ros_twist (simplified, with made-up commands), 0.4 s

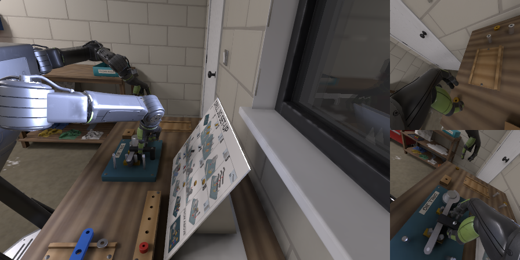R 498 -19 69, -21 -2 -98, 2 100 -2, 29, tips 15 25 125, 24 69 125, 6 69 125, -10 41 62, -22 40 55. L 440 342 124, 0 0 -100, -71 -70 0, 40, tips 15 -19 124, 23 -75 125, 6 -75 125, -10 -41 65, -22 -39 60. Base. Camera 638 -717 478, 7 90 -43, 100 -5 6

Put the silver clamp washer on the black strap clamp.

right_twist: {linear: {x: 0.001, y: -0.001, z: 0.042}, angular: {x: 0.00, y: 0.00, z: 0.00}}
right_gripper: {position: 0.029}
right_thumb: {thumb_x: 0.000, thumb_y: 0.000, thumb_z: 0.000}
right_index: {index_x: 0.000, index_y: 0.000, index_z: 0.000}
right_middle: {middle_x: 0.000, middle_y: 0.000, middle_z: 0.000}
right_ring: {ring_x: 0.000, ring_y: 0.000, ring_z: 0.003}
right_little: {little_x: -0.001, little_y: -0.001, little_z: 0.006}
left_twist: {linear: {x: 0.000, y: 0.000, z: 0.000}, angular: {x: 0.00, y: 0.00, z: 0.00}}
left_gripper: {position: 0.041}
left_thumb: {thumb_x: 0.000, thumb_y: 0.000, thumb_z: 0.000}
left_index: {index_x: 0.000, index_y: 0.000, index_z: 0.000}
left_middle: {middle_x: 0.000, middle_y: 0.000, middle_z: 0.000}
left_ring: {ring_x: 0.000, ring_y: 0.000, ring_z: 0.000}
left_little: {little_x: 0.000, little_y: 0.000, little_z: 0.000}
cmd_vel: {linear: {x: 0.000, y: 0.000}, angular: {z: 0.000}}
